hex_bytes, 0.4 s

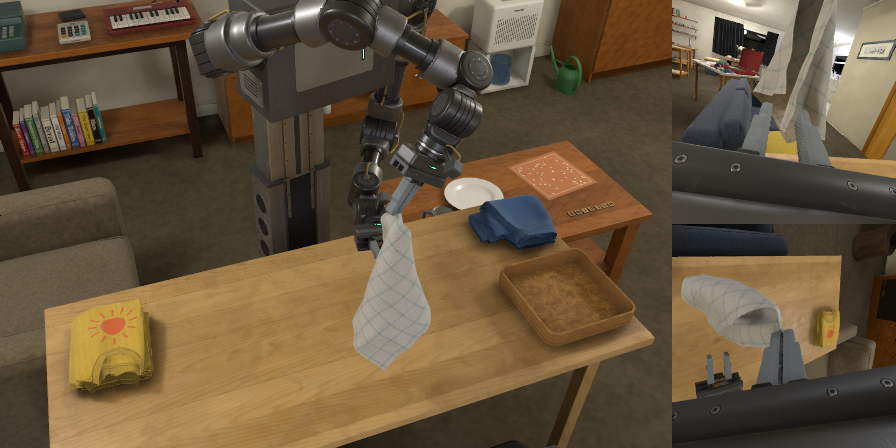R 112 786 988, -50 82 -29, -71 -57 -41, 2. L 119 1023 1106, 17 -15 -97, -98 0 -17, 27. Base. Camera 2037, 0 64 77, 100 0 0

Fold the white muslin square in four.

800800800800800800FFF7F67F87FF800800800C18800800800
